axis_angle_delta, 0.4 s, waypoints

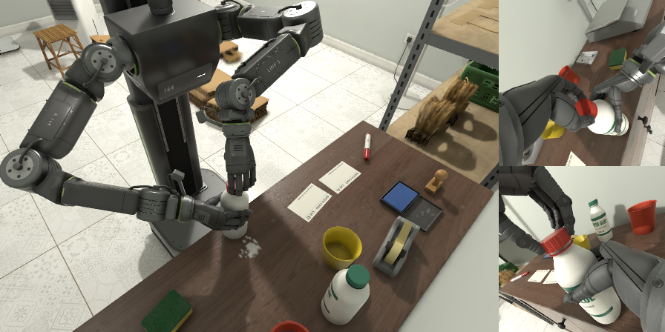R 509 -130 911, -2 92 -38, 100 2 0, 66, tips 12 0 106, 17 82 106, 3 75 107, -11 76 102, -24 78 91. L 505 -134 991, -1 -3 -100, -82 57 -1, 31, tips 14 -19 104, 18 -61 105, 4 -62 105, -11 -53 102, -23 -56 92. Camera 862 -411 1536, -50 46 -73, 67 74 1

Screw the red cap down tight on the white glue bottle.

right position: 0.0 0.0 0.0; rotation: 0.69 0.03 -0.72 0.7; gripper: 5.1; thumb: -0.2 2.7 0.0; index: 0.0 -0.9 0.1; middle: 0.0 -1.0 -0.1; ring: 0.0 -0.8 0.0; little: 0.0 0.0 0.0
left position: 0.1 0.2 0.0; rotation: -0.02 -0.05 -1.00 48.5; gripper: 1.7; thumb: 0.3 -4.0 -1.9; index: -0.1 2.6 -0.9; middle: 0.1 1.6 -0.5; ring: 0.0 0.4 -0.1; little: 0.0 0.0 0.0
